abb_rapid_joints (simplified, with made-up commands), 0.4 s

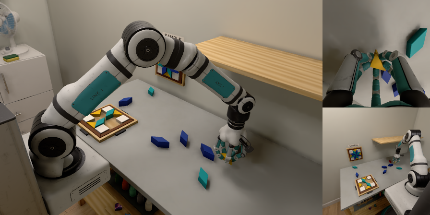R joints 31 40 87 0 53 -127, 578 -310 67, 0 0 -100, -10 99 0, 32, tips 0 -22 146, 21 -6 147, 15 18 148, -16 20 148, -22 -8 147. Torso joints 622. Base. Camera -145 -577 722, 64 56 -52, 68 -74 4
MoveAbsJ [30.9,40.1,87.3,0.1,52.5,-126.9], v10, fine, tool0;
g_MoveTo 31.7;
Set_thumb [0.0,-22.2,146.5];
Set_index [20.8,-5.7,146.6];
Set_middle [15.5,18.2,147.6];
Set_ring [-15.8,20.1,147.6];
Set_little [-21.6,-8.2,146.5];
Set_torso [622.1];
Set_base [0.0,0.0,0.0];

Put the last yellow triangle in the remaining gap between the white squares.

MoveAbsJ [23.6,30.9,102.9,0.1,46.1,-136.7], v300, fine, tool0;
g_MoveTo 17.0;
Set_thumb [0.0,-19.4,145.2];
Set_index [16.2,-6.3,144.7];
Set_middle [9.0,15.0,145.0];
Set_ring [-10.6,14.6,144.9];
Set_little [-18.0,-4.5,144.7];
Set_base [0.0,0.1,0.0];
